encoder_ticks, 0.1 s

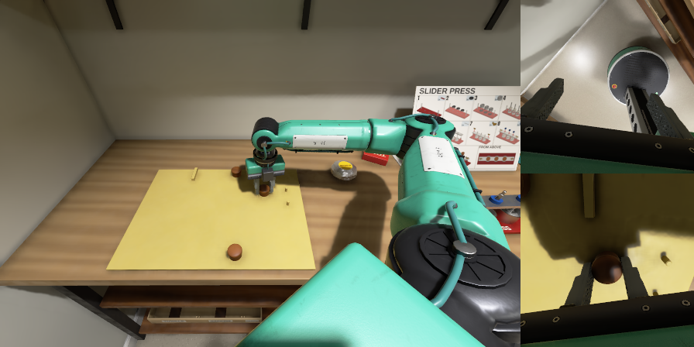R joints 75 68 -82 115 -98 86 -109, 507 -362 28, 1 0 -100, -43 -90 -1, 36. L joints 7 121 22 127 132 -92 42, 350 352 328, 0 0 -100, 0 -100 0, 110. Torso joints 620. Base. Head -37 42. Camera 120 -51 538, 59 -45 -67, -61 -80 0
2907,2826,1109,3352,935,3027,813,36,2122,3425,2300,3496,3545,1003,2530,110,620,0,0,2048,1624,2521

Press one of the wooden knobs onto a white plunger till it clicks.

2912,2828,1114,3355,940,3035,813,26,2123,3424,2300,3496,3545,1002,2531,110,620,0,0,2048,1626,2521
